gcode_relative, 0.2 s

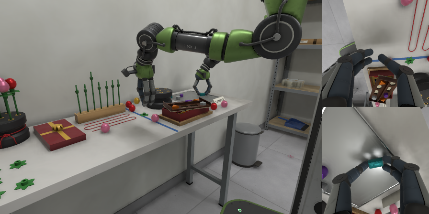R 488 -377 24, -3 -2 -100, -81 -58 4, 30, tips 0 -24 145, 12 24 146, -12 23 146. L 492 235 122, -4 2 -100, 88 -48 -4, 11, tips 0 15 145, 12 -13 146, -12 -14 147. Base. Camera 63 819 334, 50 -81 -31, -85 -52 -1

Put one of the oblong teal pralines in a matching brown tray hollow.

T1 G91 G1 X0.2 Y-0.7 Z3.2 A0.0 B0.0 C0.0 S14.3
T1 M100 (index) 0.0 -1.1 1.0
T1 M100 (middle) 0.0 -1.1 0.3
T2 G91 G1 X0.0 Y0.0 Z0.0 A0.0 B0.0 C0.0 S11.4
